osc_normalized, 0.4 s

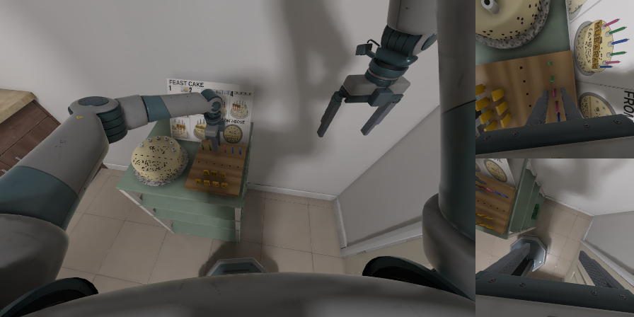R 491 -348 333, -1 0 -100, 0 -100 0, 128. L 683 64 58, 0 0 -100, 98 -22 0, 32. Base. Camera 130 -4 713, 59 -3 -81, -6 -100 0

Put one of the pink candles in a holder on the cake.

[0.000, 0.000, 0.000, 0.000, 0.000, 0.000, -1.00, 0.000, 0.001, 0.036, 0.000, 0.000, 0.000, 1.00, 0.000, 0.000, 0.000]
